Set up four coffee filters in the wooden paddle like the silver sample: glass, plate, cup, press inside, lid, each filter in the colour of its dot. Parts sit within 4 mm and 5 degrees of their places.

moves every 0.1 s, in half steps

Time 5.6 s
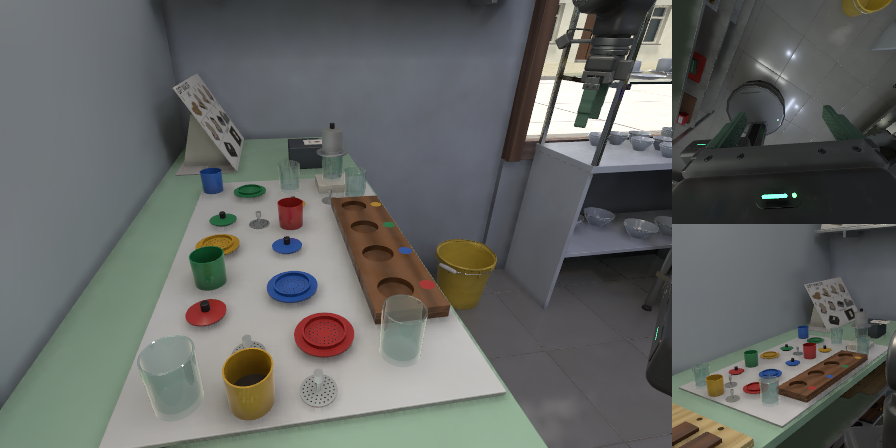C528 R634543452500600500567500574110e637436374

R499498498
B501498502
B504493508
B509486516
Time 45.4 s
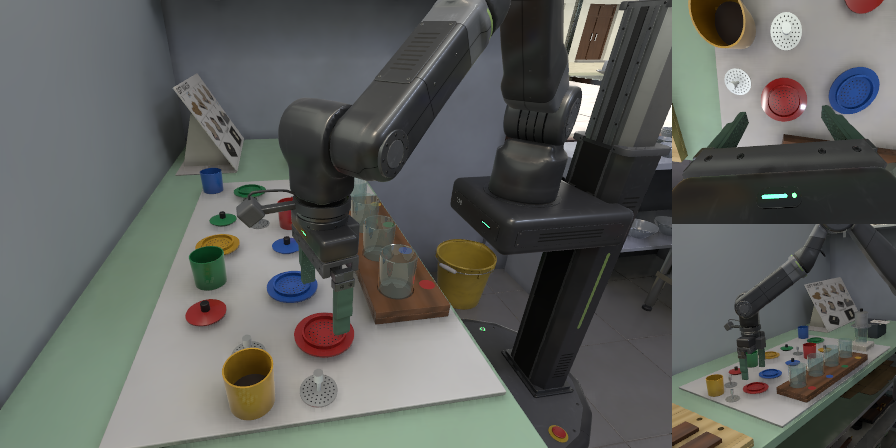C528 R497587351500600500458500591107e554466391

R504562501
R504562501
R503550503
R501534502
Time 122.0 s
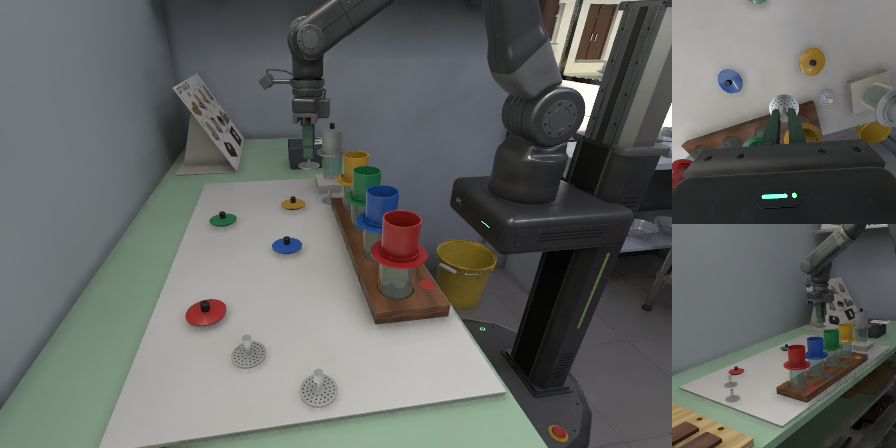C528 R487562449500600500508500600010e556444443

R583446521
R583450521
R583458521
R574478518
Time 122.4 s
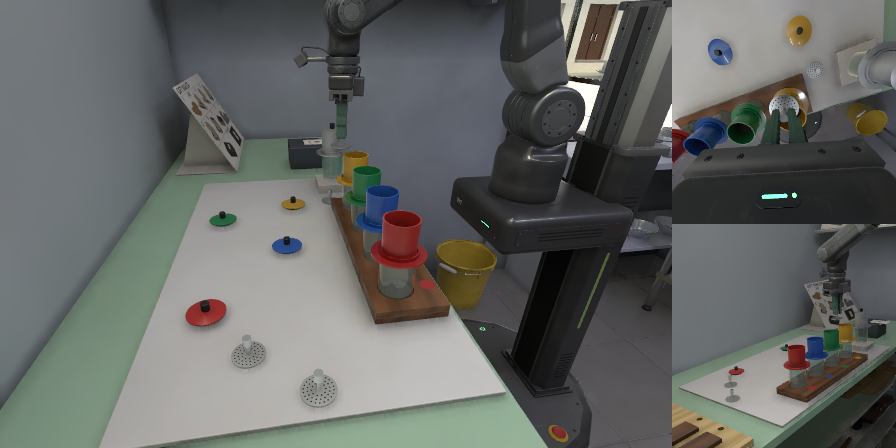C528 R505552453500600500508500600010e575436446

R558498514
R535512509
R516518504
R504512501
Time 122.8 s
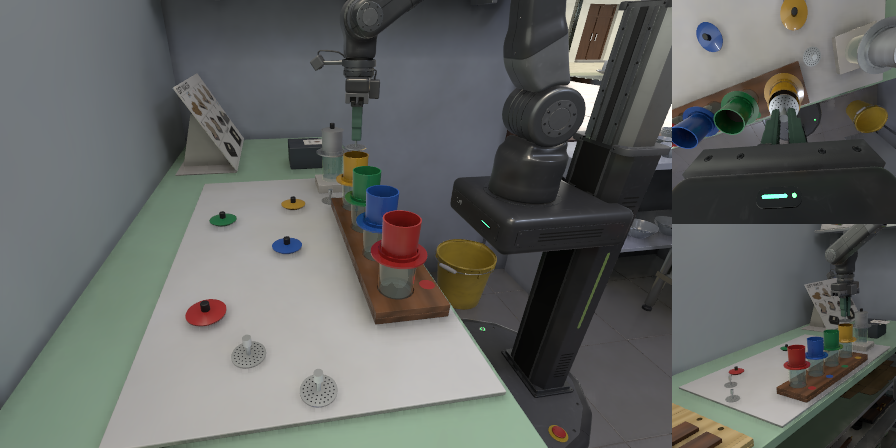C528 R511555455500600500508500600010e580434447

hold
hold
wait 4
R500502498
hold
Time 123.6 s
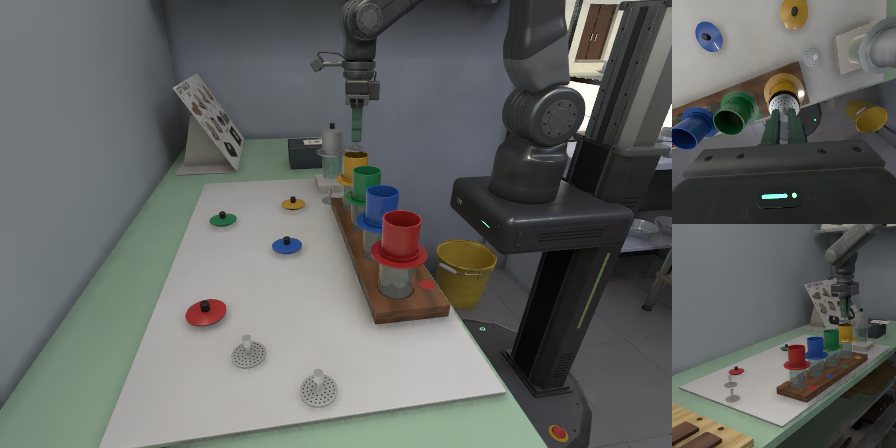C528 R511555455500600500508500600010e579434447

hold
hold
R502506500
R501518502
R501536502
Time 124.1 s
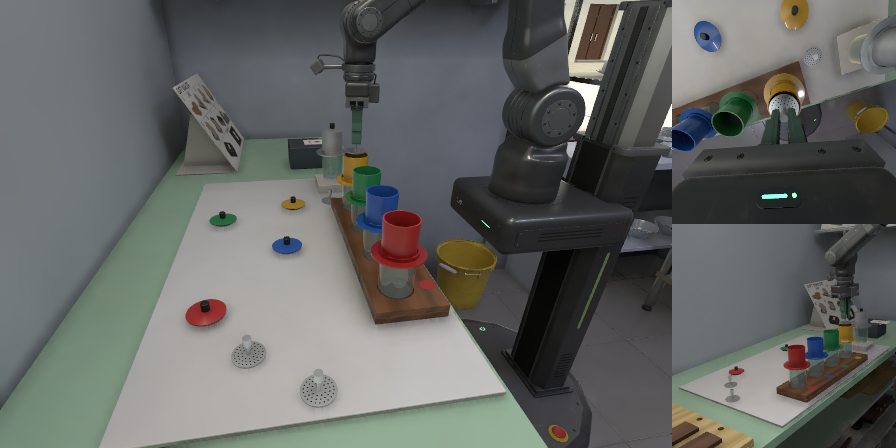C528 R511557455500600500508500600010e578435447

R502548500
R500548500
R500540500
R502526500
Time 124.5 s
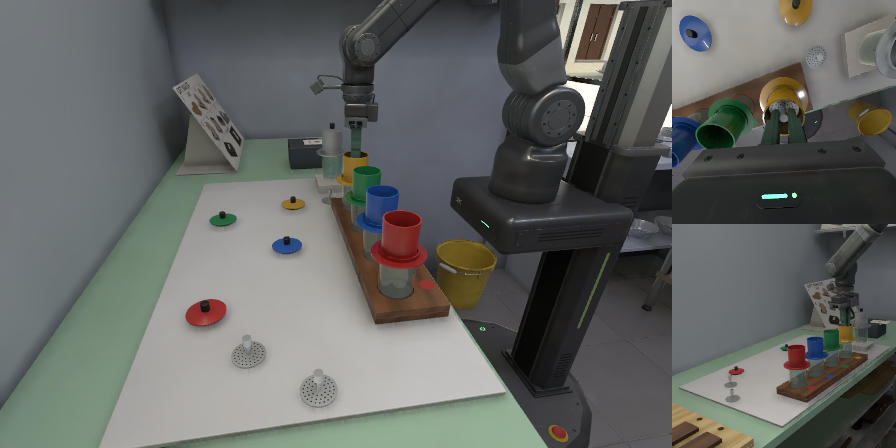C528 R511567455501600500508500600010e570437446

R502510499500500502510
R502502499
R502500500500500500500
hold
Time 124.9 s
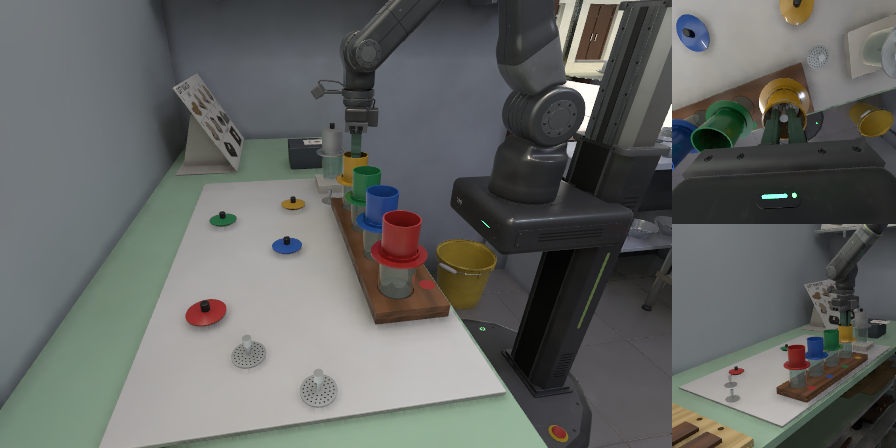C528 R511569455500600500508500600010e569438446

hold
hold
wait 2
R502474500
R500448500500498500500
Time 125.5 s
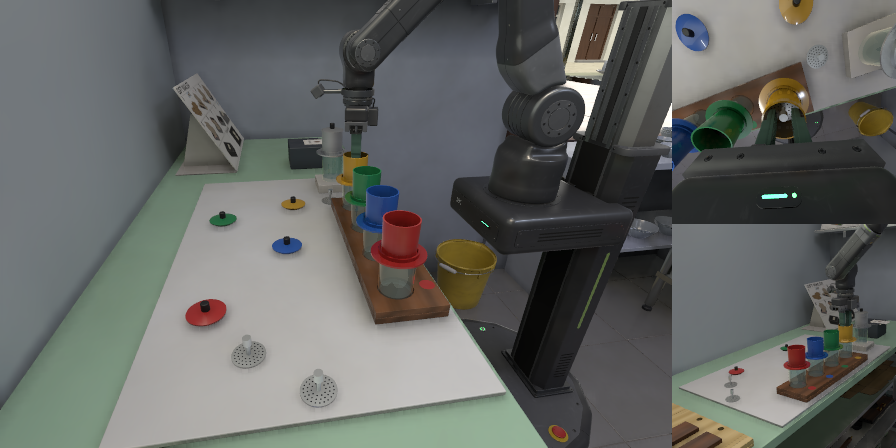C528 R511567455500600500508500600020e570437446

R496434507500490500500
R492436515500480500500
R486458521500470500500
R484484525500466500500
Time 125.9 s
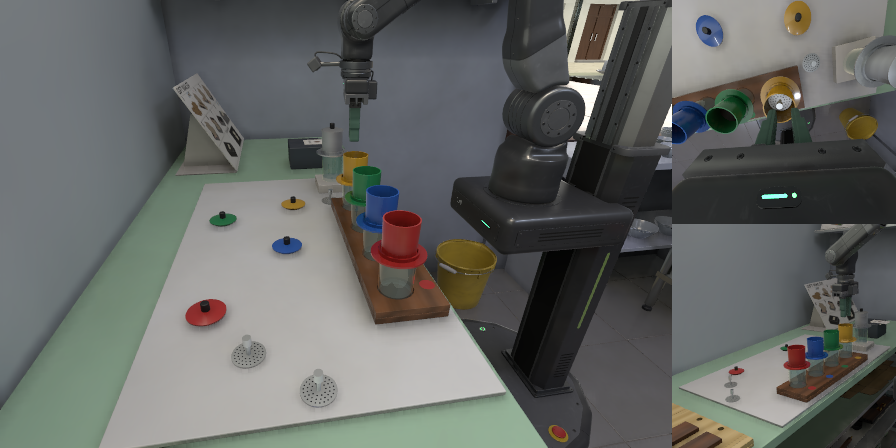C528 R509555458500600500494500600020e578434448

R483504527500464500500
R484512525502464500514
R484516525502464500500
R484518525500464500500
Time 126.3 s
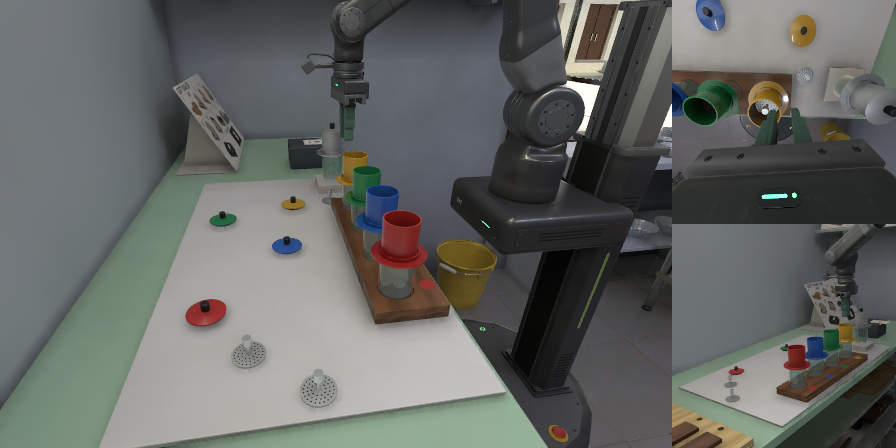C528 R505557463500600500468500595020e573436449

R484520525500464500500
R484520525500464500500
R484520525500464502500
R483524527501464502500
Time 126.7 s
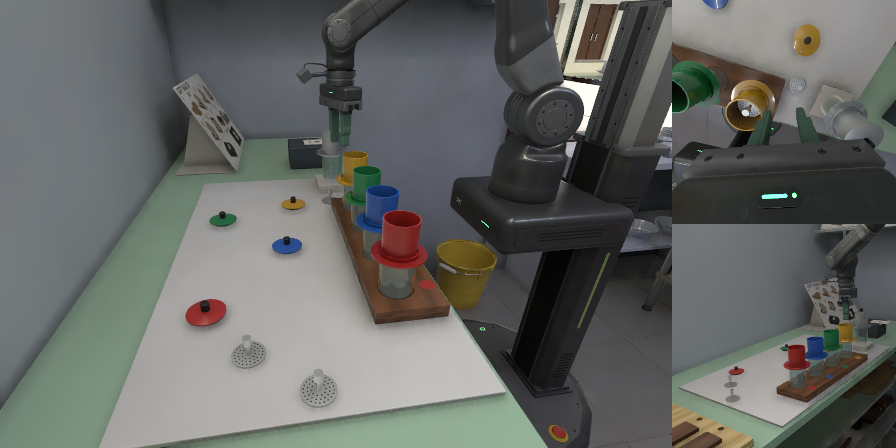C528 R501561469500600499443501582034e566439451

R484532525502464500500
R484544525500466500500
R486564523500468500500
R489578520500472500500
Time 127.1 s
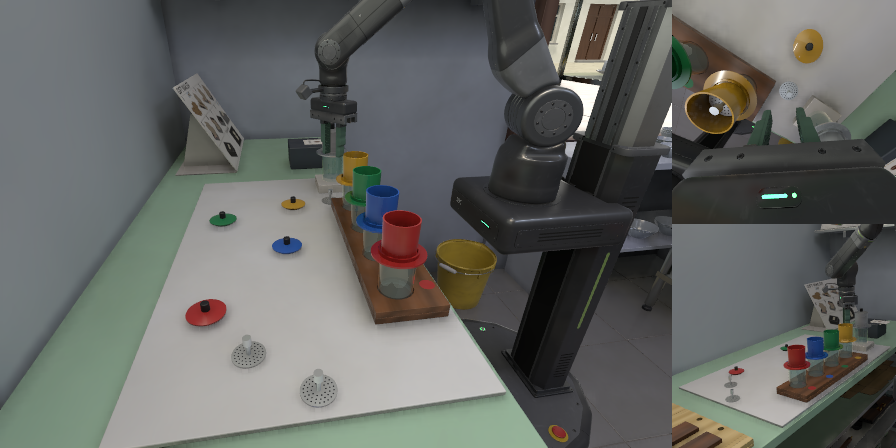C528 R498571474500600500424500565034e556444454

R493576513500480500500
R497566505501490502500
R501548502
R502530500
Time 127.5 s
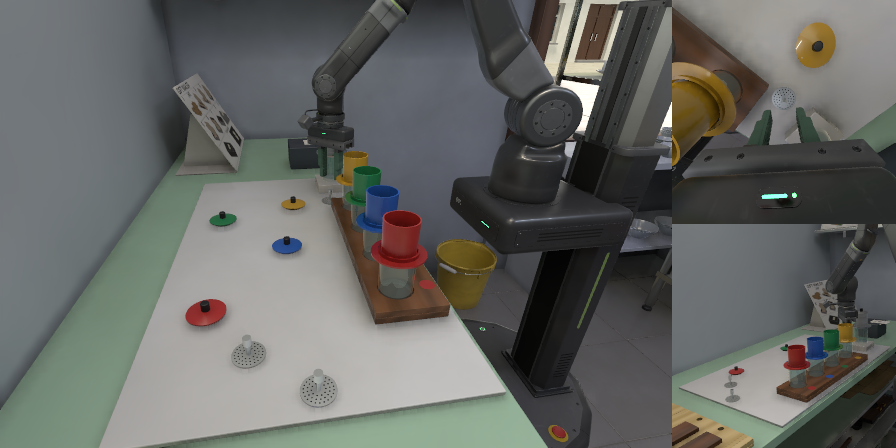C528 R496586476500600500418500557034e545451456

R502512500500500500500
R502502499
hold
hold
hold
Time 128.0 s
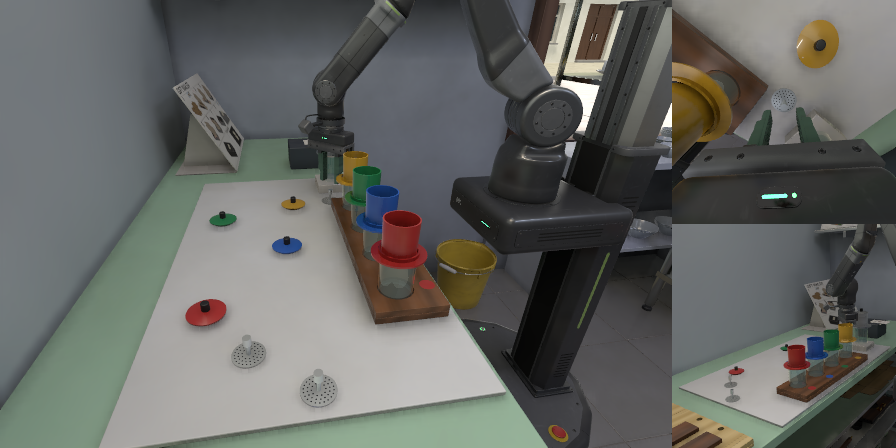C528 R496588476500600500418500557034e544452456

R500520498
R500540498
R502542499
R502532499
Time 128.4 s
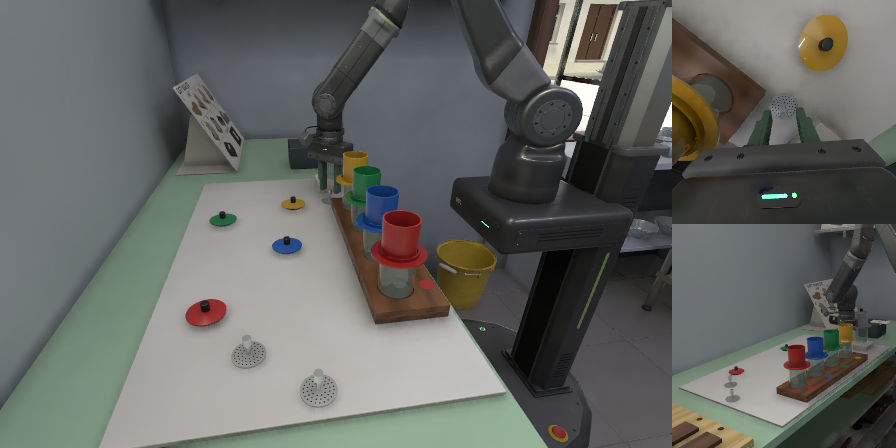C528 R496595476500600500418500557034e539456456

R502518499
hold
hold
R502498500500500500473
hold
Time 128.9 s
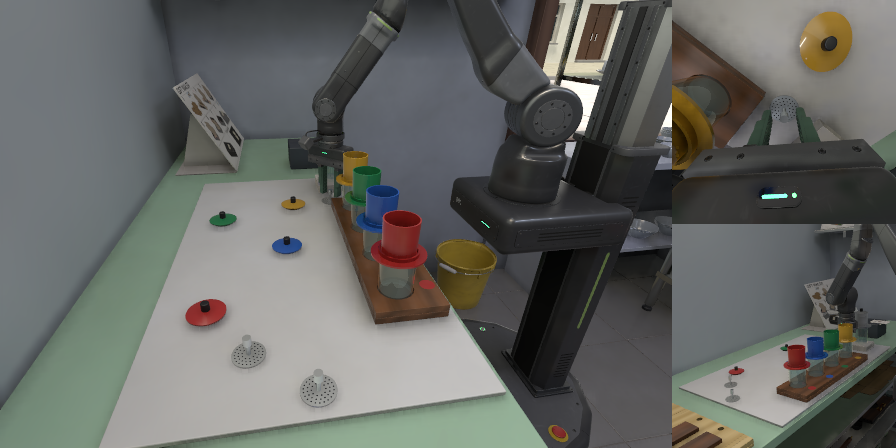C528 R496597476500600500418500557034e537457456

hold
hold
hold
hold
R502498499500500502496
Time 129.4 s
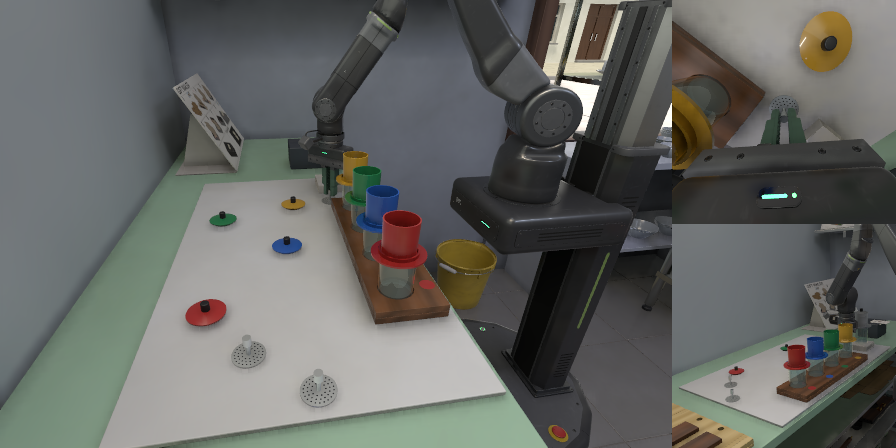C528 R496597476500600500418500557010e537457456

R502498499500500502504
hold
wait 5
R502476500500500500490
R502448500
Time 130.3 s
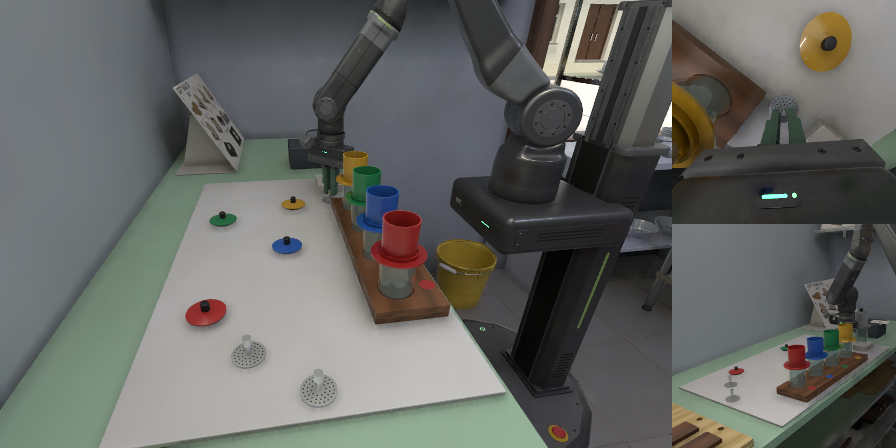C528 R496595476500600500418500557010e538456456

R502420499
R502404499
R500396498
R501396494
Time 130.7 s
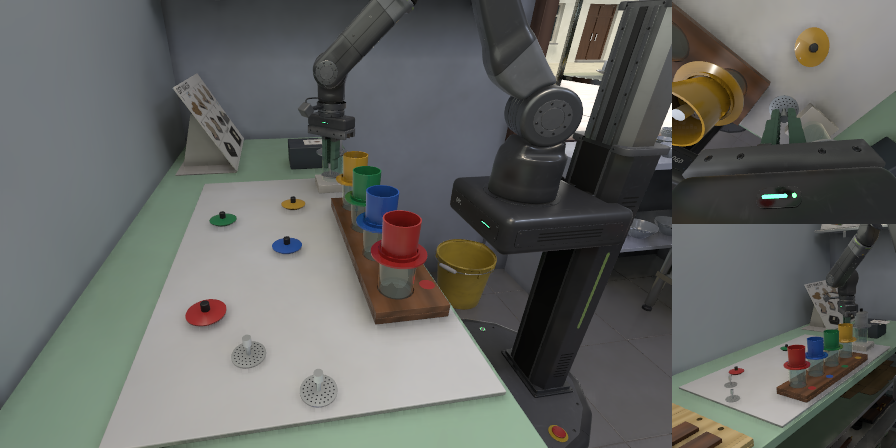C528 R496576476499600500418499557010e552446455

R507400481500504498500
R513406466500508498500
R520426443500512500500
R528448422500514500500
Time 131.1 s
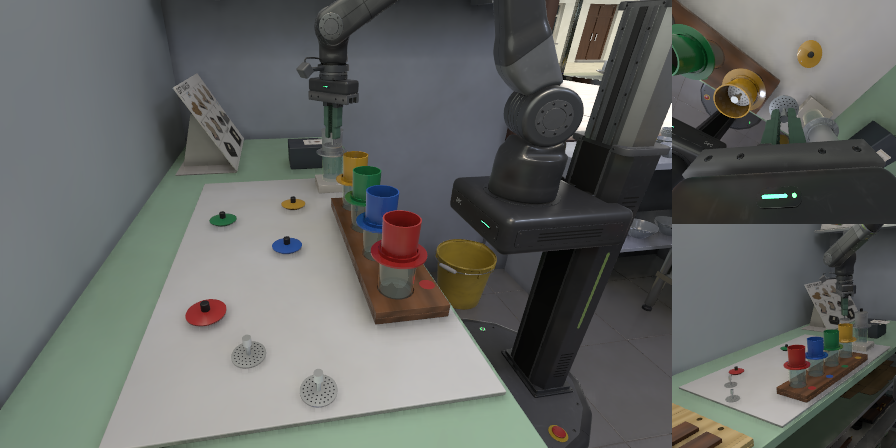C528 R499556469500600500421500562010e568438451

R533470407500516500500
R532488403498520500500
R533498401498520500500
R533500401498520500500
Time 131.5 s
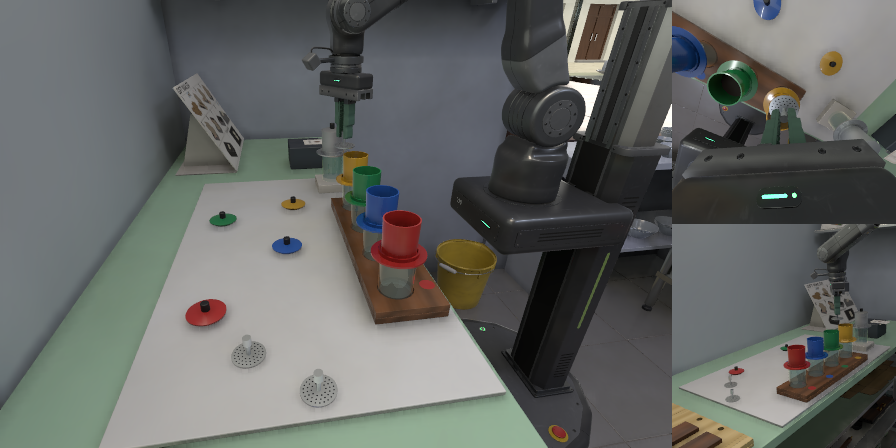C528 R505552448500600501430499572010e577435445

R533498401500520500500
R535498401498520500500
R533500401498520500500
R533500401498520500500
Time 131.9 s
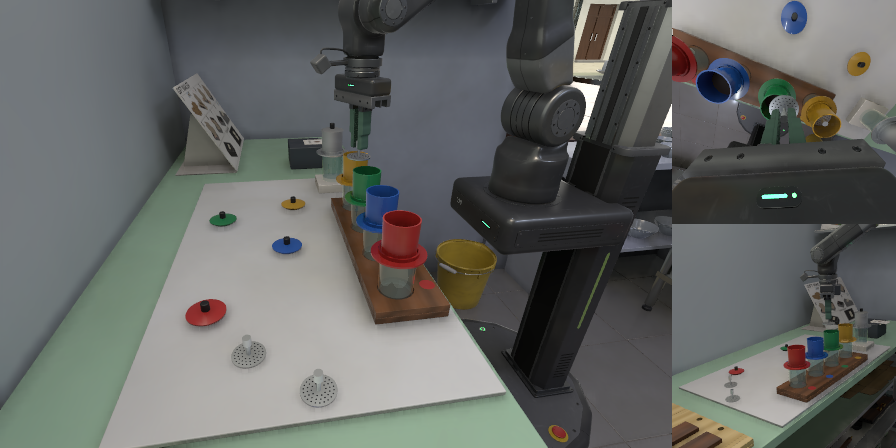C528 R512552427500600501442499582010e582434439

R532500403498518500500
R531502407498518500500
R526506420498516500500
R520510435498514500500
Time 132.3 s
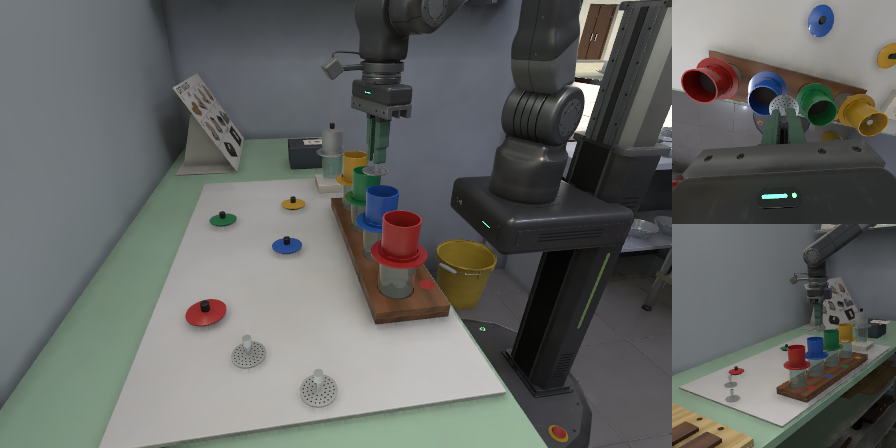C528 R519553407500600501453499588010e584434434

R515512456
R508512475500504500500
R504508491
hold
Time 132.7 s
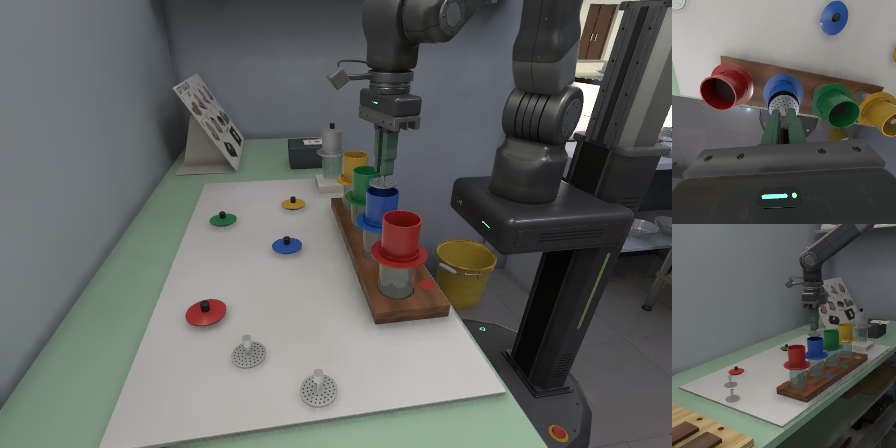C528 R521555401500600501457499590010e583435430

hold
hold
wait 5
R500508502
R500520502
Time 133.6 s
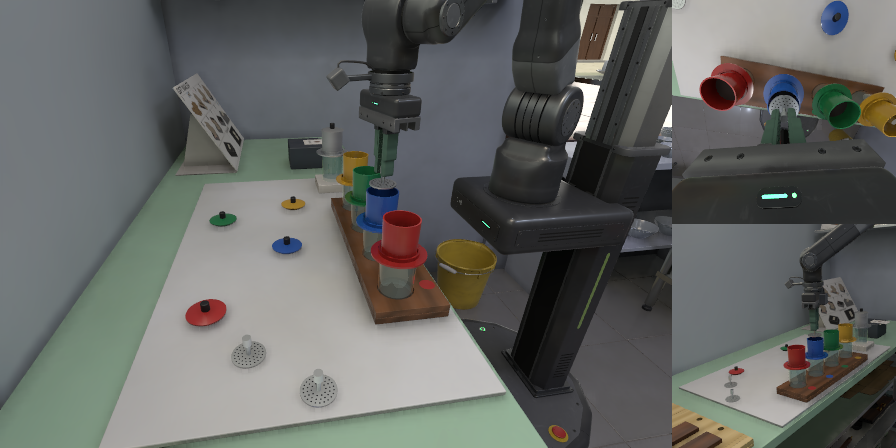C528 R521556401500600501457499590010e583435430

R500538502
R502550500
R502550500
R502540500
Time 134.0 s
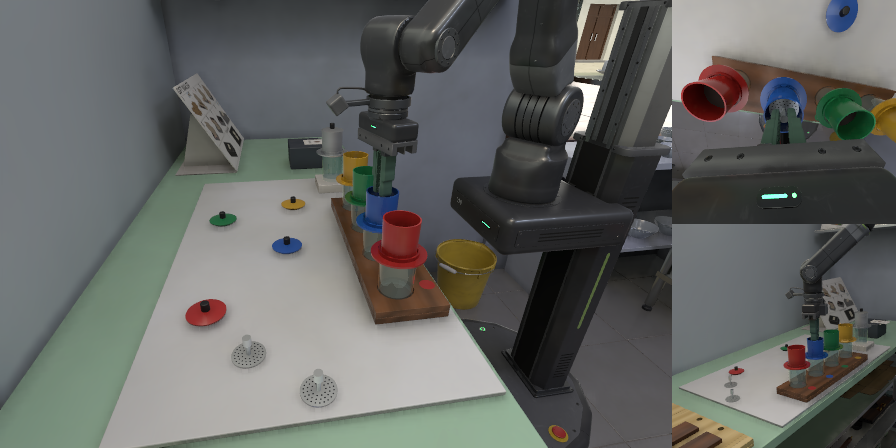C528 R521565401500600501457499590010e577438425

R501524502
R500510502498502501510
hold
R502500500500500500500
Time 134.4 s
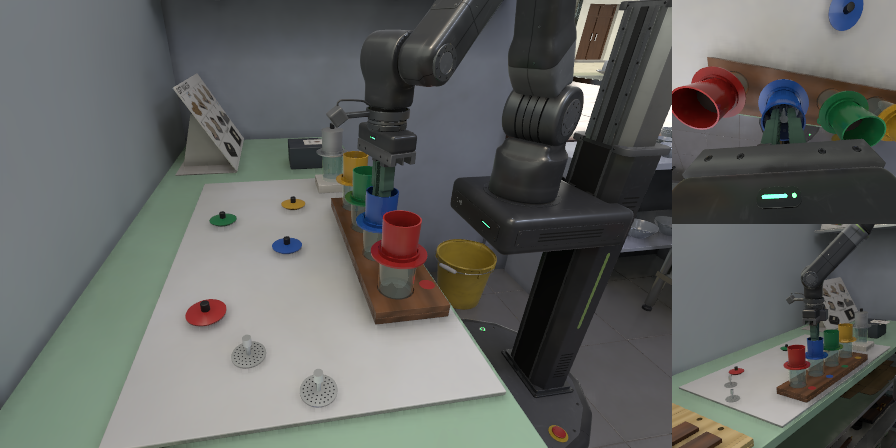C528 R521569401500600500458500591010e575439424

R502500500
hold
hold
R501474502
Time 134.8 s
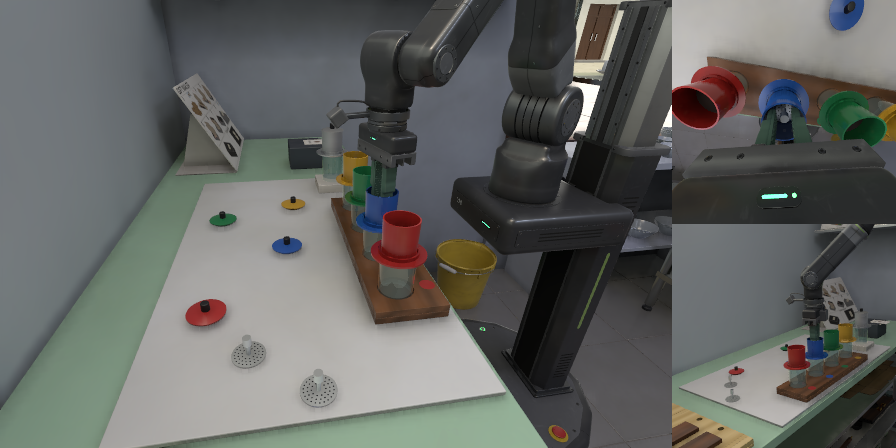C528 R521569401500600500458500591020e575439424

R499448498
R493432478500502500500
R485438451500506500500
R475468426500508500500
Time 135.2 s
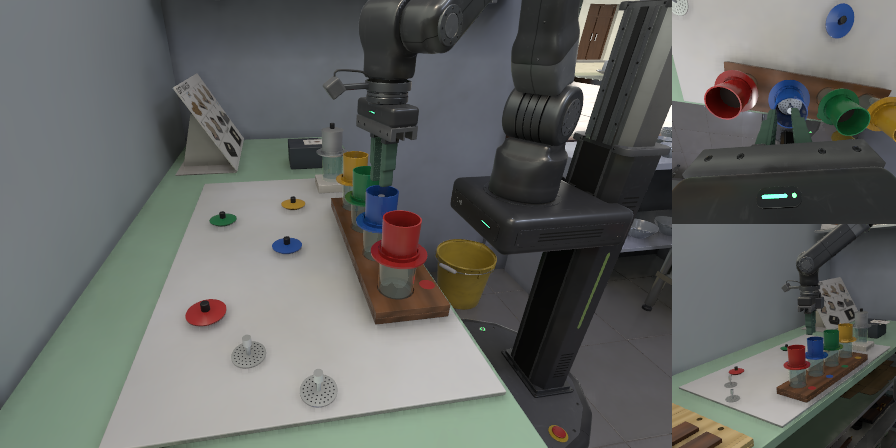C528 R519557396500600500460500591020e581436427

R469504410500510500500
R466528403500510500500
R468534405500510500514
R468536405498510500500
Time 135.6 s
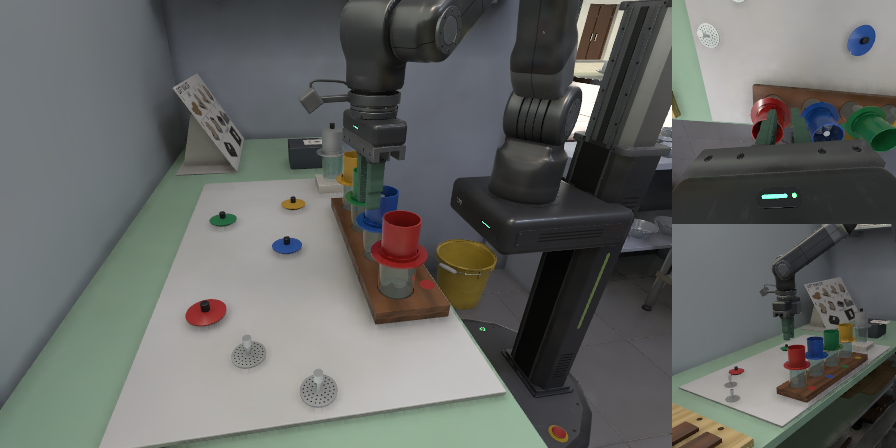C528 R512560375500600501466499594020e572443414

R468536405498510500500
R467538407498510501500
R469538408498510501500
R469536408498510501500
